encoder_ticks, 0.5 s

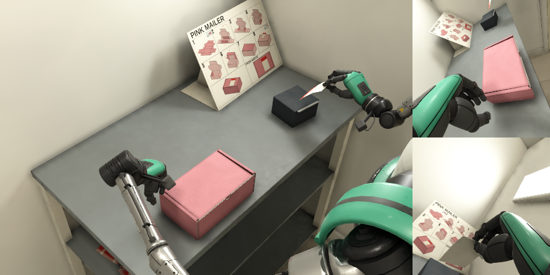R joints -34 101 -27 112 -63 -79 158, 420 -479 202, 86 -20 -47, 46 -10 88, 0, tips 17 43 123, 26 51 125, 3 54 125, -12 47 120, -27 49 109. L joints 46 34 -38 76 78 -75 -50, 543 163 153, -1 -1 -100, -34 94 -1, 21, tips 15 -29 124, 21 -65 125, 4 -65 125, -12 -65 122, -27 -68 110. Torso joints 406. Base. Camera -6 618 983, 48 -57 -67, -76 -65 0
1665,3198,1738,3320,1332,1151,3846,0,17,43,123,26,51,125,3,54,125,-12,47,120,-27,49,109,2575,2431,1612,2908,2936,1193,1483,21,15,-29,124,21,-65,125,4,-65,125,-12,-65,122,-27,-68,110,406,0,0,2048

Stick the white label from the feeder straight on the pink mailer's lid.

1676,3214,1723,3330,1346,1143,3848,0,18,57,117,20,41,120,4,45,121,-12,48,121,-27,50,109,2575,2431,1613,2907,2937,1192,1482,21,15,-29,124,21,-64,126,4,-65,125,-12,-66,122,-27,-67,110,405,0,0,2048
